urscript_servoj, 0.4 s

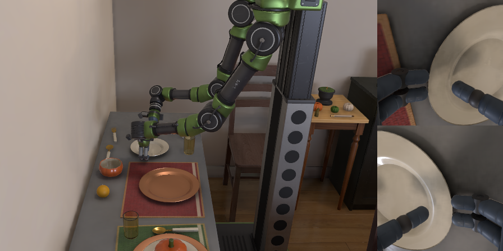R joints 23 7 74 55 -96 75, 483 -251 781, 5 28 -96, -16 -94 -29, 25, tips 0 -22 130, 12 21 131, -12 21 130. L joints -22 21 54 59 -72 84, 510 -95 779, -5 -28 -96, -16 -94 29, 26, tips 0 22 130, 12 -21 130, -12 -21 130. Torso joints 696. Base. Camera 432 1612 1768, -6 -90 -44, -100 5 4
servoj([0.3990, 0.1143, 1.2897, 0.9576, -1.6670, 1.3036]) # right
rq_move(203) # right
set_thumb([0.000, -0.022, 0.130]) # right
set_index([0.012, 0.021, 0.131]) # right
set_middle([-0.012, 0.021, 0.130]) # right
servoj([-0.3890, 0.3605, 0.9435, 1.0380, -1.2482, 1.4591]) # left
rq_move(202) # left
set_thumb([0.000, 0.022, 0.130]) # left
set_index([0.012, -0.021, 0.130]) # left
set_middle([-0.012, -0.021, 0.130]) # left
set_torso([0.696])
set_base([0.000, 0.000, 0.0000])

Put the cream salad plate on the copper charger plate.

servoj([0.3825, 0.1112, 1.2922, 0.9614, -1.6521, 1.3126]) # right
set_index([0.012, 0.020, 0.131]) # right
set_middle([-0.012, 0.020, 0.131]) # right
servoj([-0.4024, 0.3661, 0.9348, 1.0406, -1.2346, 1.4624]) # left
rq_move(204) # left
set_index([0.012, -0.020, 0.131]) # left
set_middle([-0.012, -0.020, 0.131]) # left
set_base([0.000, 0.000, 0.0001])
